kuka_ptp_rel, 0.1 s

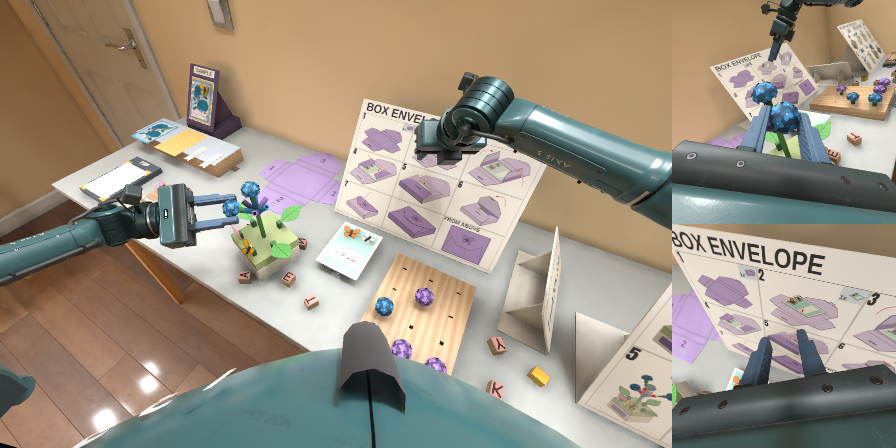R joints 77 34 -76 89 -131 70 53, 636 -148 229, 63 5 -78, 8 -100 0, 32. L joints 39 65 -64 83 -4 58 -146, 480 243 187, 30 -95 -2, -84 -25 -49, 34. Torso joints 465. Base. Head 5 48. Camera 108 7 572, 67 6 -74, 9 -100 0

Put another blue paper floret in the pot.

L: GRIP(32.1)
